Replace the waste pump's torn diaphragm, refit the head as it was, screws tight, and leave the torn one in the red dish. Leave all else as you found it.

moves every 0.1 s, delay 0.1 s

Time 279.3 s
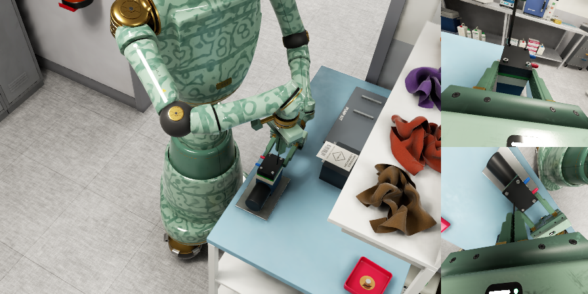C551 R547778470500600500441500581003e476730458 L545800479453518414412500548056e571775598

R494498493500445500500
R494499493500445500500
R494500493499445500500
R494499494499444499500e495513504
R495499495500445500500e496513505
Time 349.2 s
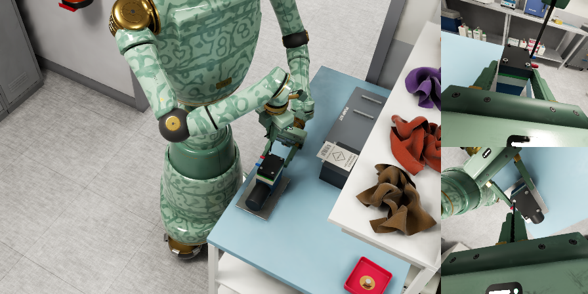C551 R541778482500600500561500421003e474743464 L545800479454518413412500547063e570775598

R499508501500504500500
R500504501500522500500
R500502502500543500500e499494495
R500501502501553500500
R500501502501556500500
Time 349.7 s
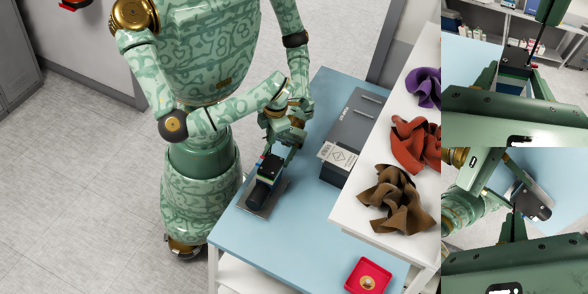C551 R541781482500600499532499405003e474744464 L545800479454518413412500547063e570775598

R500501502501556500500e500490493
R501501502500555500500
R501501502500556500500
R501501502501555500500e501491496
R502501501501556500500
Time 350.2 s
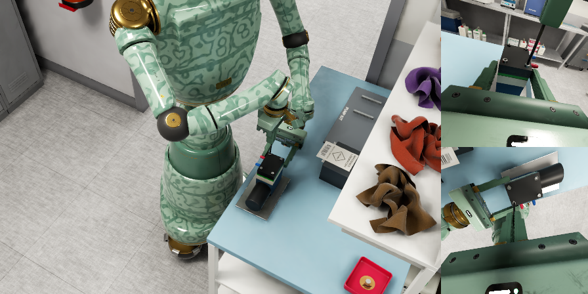C551 R541781483500600499436499423003e474737460 L545800479454518413412500547063e570775598

R502501501501556500500
R502501501500555500500
R502501501500556500500e502492497
R502501500501556500500
R502501500501555500500
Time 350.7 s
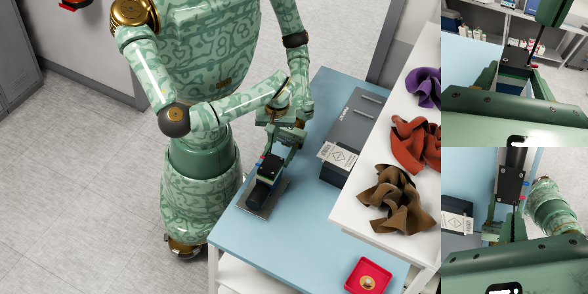C551 R542781483500600499401500516003e475731458 L545800479454518413412500547063e570775598

R501501500501554500500
R501501500500555500500
R501501499500555500500e500492497
R501501499501555500500
R500501499501555499500
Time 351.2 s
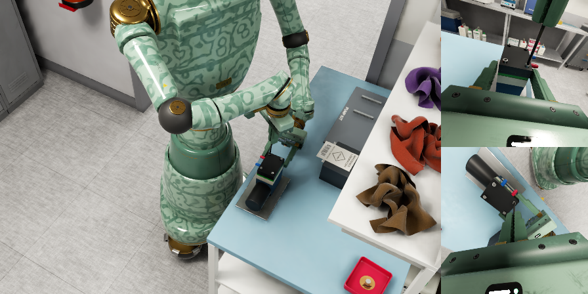C551 R543781482499600499463500593003e476725456 L545800479454518413412500547063e570775598

R500501499500554499500
R500502499500547500500
R500502499500539500500
R500502500500532500500e499497499
R499502500500525500500
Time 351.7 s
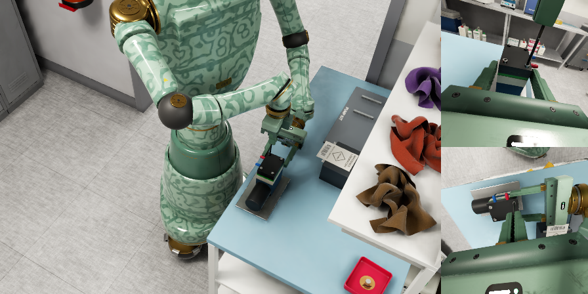C551 R543781481500600500550500586003e477719455 L545800479454518413412500547063e571775598

R500502500500518500500
R500502500500513500500
R500502500500507499500
hold
hold
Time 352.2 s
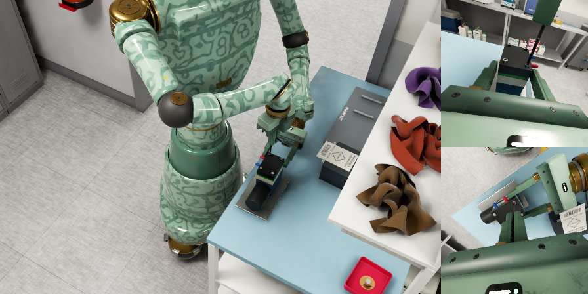C551 R543781481500600500574500567003e477718455 L545800479454518413412500547063e570775598

R499502500500518500500
R499502500500535500500
R499502500500540500500
R499502500501537500500
R499502501501532500500
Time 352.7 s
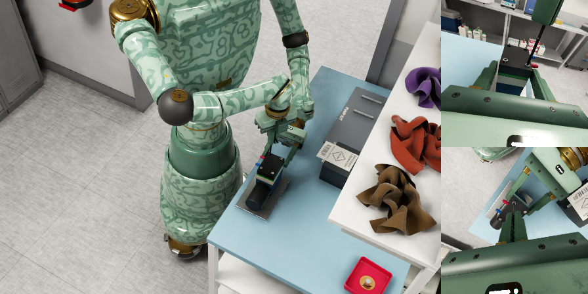C551 R542781481500600499594500533003e477715454 L545800479454518413412500547063e570775598

R499502501500527500500e498498499
R499502501500520500500
R499502501500514499500
R499502501500508499500
hold
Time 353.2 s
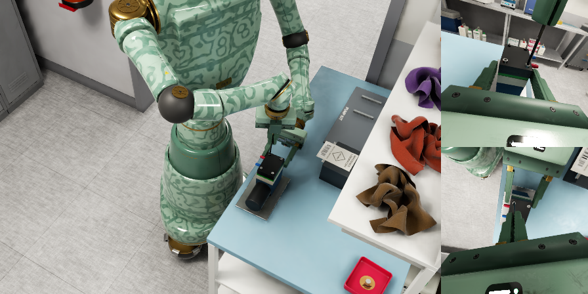C551 R542781481500600499600500492003e477712454 L545800479454518413412500547063e570775598

R500502501501502500500
hold
hold
R500502501500493499500
R500502501500485499500
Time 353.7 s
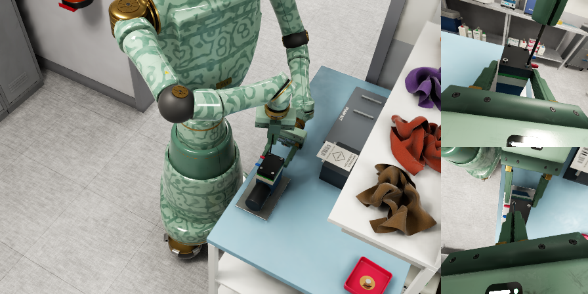C551 R542781481499600500599500490003e477712454 L545800479454518413412500547063e570775598

R500501501501488500500
R500499501
R500496501
R500492501
R499490501
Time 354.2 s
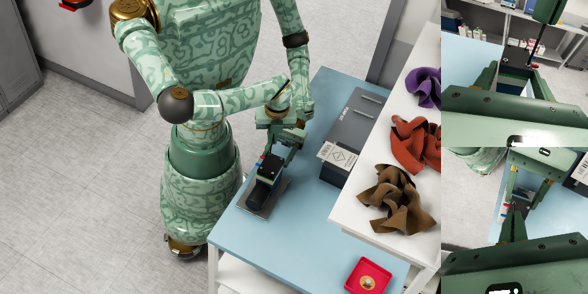C551 R542781481500600500600500504003e477713454 L545800479454518413412500547063e570775598

R499491500
R500494500
hold
hold
hold
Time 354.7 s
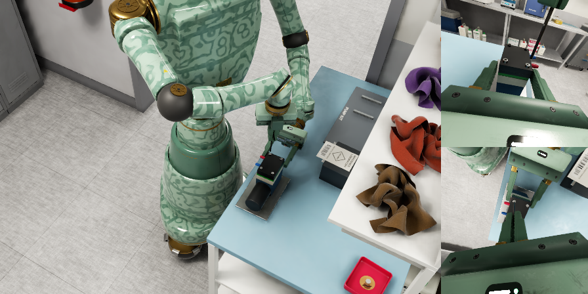C551 R542777481500600500600500504003e477710454 L545800479454518413412500547063e570775598

L500500500500500500513
hold
hold
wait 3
L501498505
L505497512
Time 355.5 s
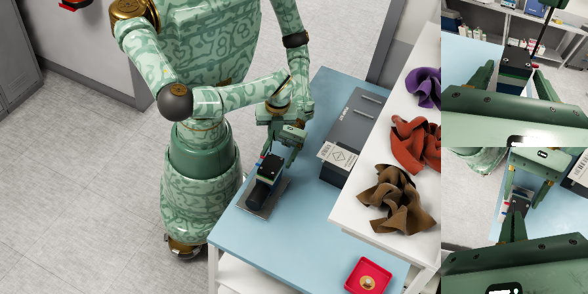C551 R542777481500600500600500504003e477710454 L545800479454518413412500547076e570775598

R500496502 L513497520502503499500
R500490504 L520496527505507498500
R502490513502498496500 L526496530510513496500
R505498526508496488500 L530497529514518493500e547470503
R507506535512495482500 L533496528516520492460
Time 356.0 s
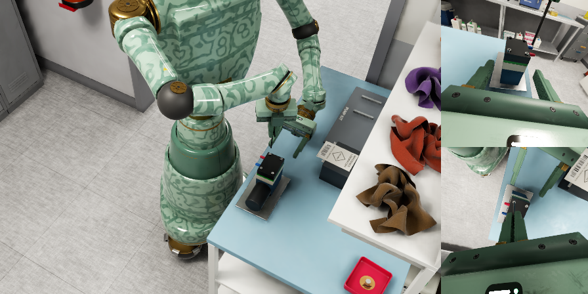C551 R543774484502600501600498505003e477709453 L553799490446526420417499556076e582768605

R509511538514494479500 L533494528516521492460
R513516533514494478500 L534489527516521493471
R519522525514494477500 L534484526517522493500
R523524512513494477500 L523481517516522493500
R525523497512495477500 L503479502516522494500
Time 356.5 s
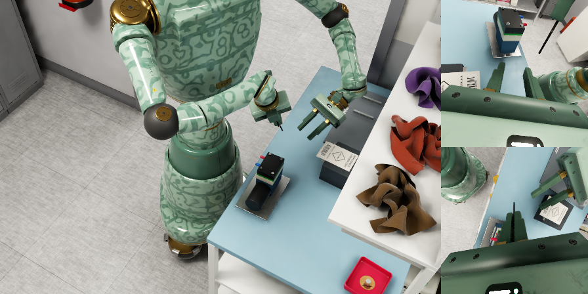C551 R550782501536590525591460511003e466730454 L571795504428554456443490582036e603751599

R521519490509496481500 L490483493514519495500
R514513489506498486500 L487490491510513496500
R508507493503499492500 L491496494505507497500
hold
L498499500500501500500
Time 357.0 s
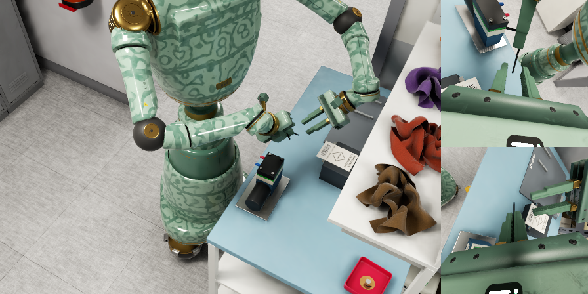C551 R559790498558571540575434510003e457745459 L569788503426566490466476591026e607744581

hold
hold
hold
hold
L496504500
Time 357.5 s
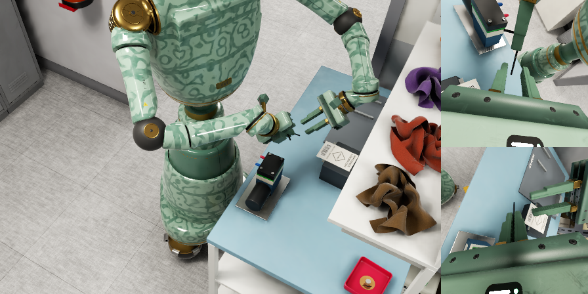C551 R559791498558571540574434510003e457745459 L568788503426566490467476591026e607744581

L491508499
L486512498
L483514498
L485512498499500501500
L490508499
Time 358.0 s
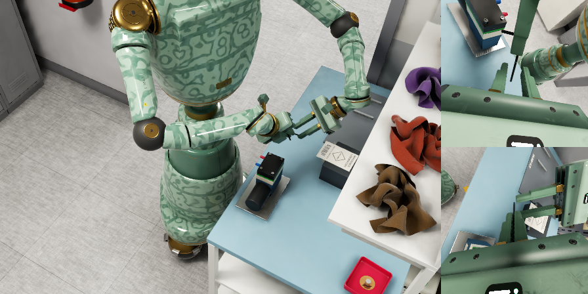C551 R559791498558571540574434510003e457745459 L562794502426566490467476591026e605747580

L495504500500500500500
hold
hold
L500499500500500500474
hold
